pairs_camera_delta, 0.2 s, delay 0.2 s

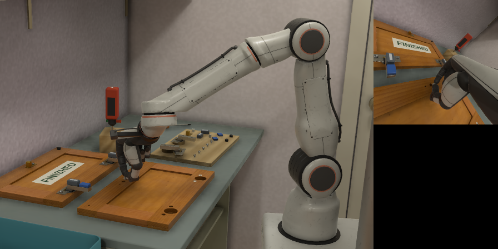R -173 153 1544, -10 91 40, -43 -41 81, 0, tips 24 54 155, 26 78 157, 9 63 96, -14 58 86, -30 57 78. Camera 1391, 3 -96 -26

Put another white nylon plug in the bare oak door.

position x=-6 y=+5 z=+1 grip=+1 thumb thumb_x=+0 thumb_y=+3 thumb_z=-1 index index_x=+0 index_y=-2 index_z=-1 middle middle_x=+0 middle_y=+0 middle_z=+0 ring ring_x=+0 ring_y=+0 ring_z=+0 little little_x=+1 little_y=+0 little_z=+0
